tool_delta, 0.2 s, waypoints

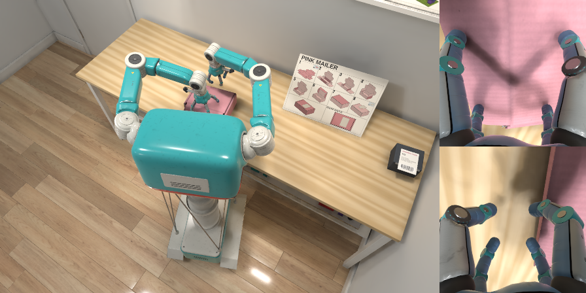R -71 1219 1202, 5 99 15, -92 11 -37, 57, tips 0 -34 123, 35 0 123, 0 36 123, -35 0 123. L -141 1236 1030, 5 99 12, -38 -9 92, 126, tips 0 72 123, 73 0 123, 0 -73 123, -73 0 123. Base. Camera 1322, -4 84 53, 100 5 0

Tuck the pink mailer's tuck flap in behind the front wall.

R487485521501489499499t500500500i500500500m500499500r499500501 L500500501500500500500t500500501i499500501m500500500r501500501 B500500500
